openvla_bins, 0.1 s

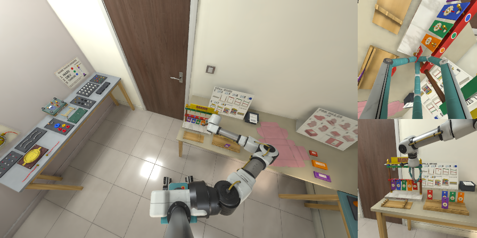R 303 57 1185, 10 18 98, 23 -96 15, 1, tips 0 -8 199, 6 3 199, -5 3 199. Base. Camera 1196, 0 -53 -85

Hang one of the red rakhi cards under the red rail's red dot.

129 125 130 129 128 129 0 128 128 128 128 128 128 128 128 128 128 128 128
